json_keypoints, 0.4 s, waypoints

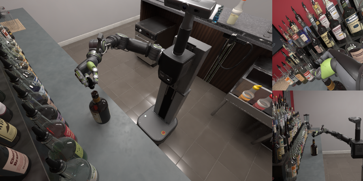R 610 -40 273, 19 96 -21, 98 -19 0, 12, tips 17 31 113, 19 67 113, 7 51 61, -12 47 56, -25 45 51. Camera 723 324 650, -45 -45 -77, -73 68 3
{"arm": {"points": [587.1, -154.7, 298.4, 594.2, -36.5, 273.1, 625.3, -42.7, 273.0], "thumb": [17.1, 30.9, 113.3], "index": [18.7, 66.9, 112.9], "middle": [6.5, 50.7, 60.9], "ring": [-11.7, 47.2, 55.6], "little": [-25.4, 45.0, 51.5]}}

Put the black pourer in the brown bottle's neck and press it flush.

{"arm": {"points": [586.0, -154.4, 282.2, 598.9, -37.5, 256.5, 618.5, -41.3, 256.5], "thumb": [18.1, 39.9, 111.3], "index": [18.7, 62.9, 111.9], "middle": [6.6, 50.7, 61.9], "ring": [-11.8, 46.3, 56.1], "little": [-25.3, 45.1, 51.6]}}
